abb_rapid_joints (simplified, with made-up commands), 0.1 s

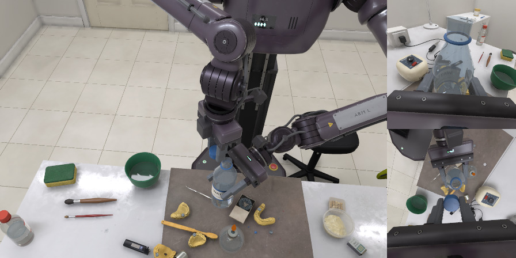R joints 124 29 -121 103 -71 25 -142, 485 -138 330, 0 0 -100, 86 51 0, 30. L joints 59 29 -106 100 17 -21 -117, 494 -125 190, 55 -76 -34, -81 -59 0, 57. Torso joints 802. Camera 939 -147 913, -66 -7 -75, -10 100 0
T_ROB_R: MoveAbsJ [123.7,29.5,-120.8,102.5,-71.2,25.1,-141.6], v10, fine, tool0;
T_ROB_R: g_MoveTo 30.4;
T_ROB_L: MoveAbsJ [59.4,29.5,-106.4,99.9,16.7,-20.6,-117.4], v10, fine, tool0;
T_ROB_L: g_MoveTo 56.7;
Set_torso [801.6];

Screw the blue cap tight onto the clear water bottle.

T_ROB_R: MoveAbsJ [122.7,25.8,-120.4,101.4,-69.7,25.4,-147.4], v200, fine, tool0;
T_ROB_R: g_MoveTo 23.5;
T_ROB_L: MoveAbsJ [59.5,29.4,-106.4,99.9,16.5,-20.6,-117.3], v20, fine, tool0;
T_ROB_L: g_MoveTo 52.3;
